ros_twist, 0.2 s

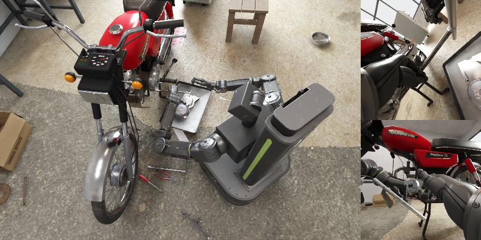R 551 -42 282, 25 91 -33, 71 6 71, 0, tips 54 80 67, 19 68 88, 4 70 93, -11 65 89, -27 58 76. L 616 84 260, 43 0 -91, -67 67 -32, 0, tips 11 -41 102, 19 -35 103, 5 -38 52, -9 -37 47, -19 -36 42. Base. Camera -215 487 1551, 43 -22 -88, -57 -82 -7

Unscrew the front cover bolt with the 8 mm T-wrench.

right_twist: {linear: {x: 0.006, y: 0.015, z: -0.004}, angular: {x: 0.00, y: 0.00, z: 0.00}}
right_gripper: {position: 0.000}
right_thumb: {thumb_x: 0.000, thumb_y: 0.000, thumb_z: 0.000}
right_index: {index_x: 0.000, index_y: 0.000, index_z: 0.000}
right_middle: {middle_x: 0.000, middle_y: 0.000, middle_z: 0.000}
right_ring: {ring_x: 0.000, ring_y: 0.000, ring_z: 0.000}
right_little: {little_x: 0.000, little_y: 0.000, little_z: 0.000}
left_twist: {linear: {x: 0.000, y: 0.000, z: 0.000}, angular: {x: 0.00, y: 0.00, z: 0.00}}
left_gripper: {position: 0.000}
left_thumb: {thumb_x: 0.004, thumb_y: -0.023, thumb_z: -0.011}
left_index: {index_x: 0.006, index_y: 0.044, index_z: -0.025}
left_middle: {middle_x: 0.000, middle_y: 0.000, middle_z: 0.000}
left_ring: {ring_x: 0.002, ring_y: 0.003, ring_z: 0.008}
left_little: {little_x: 0.003, little_y: 0.005, little_z: 0.005}
cmd_vel: {linear: {x: 0.000, y: 0.000}, angular: {z: 0.00}}
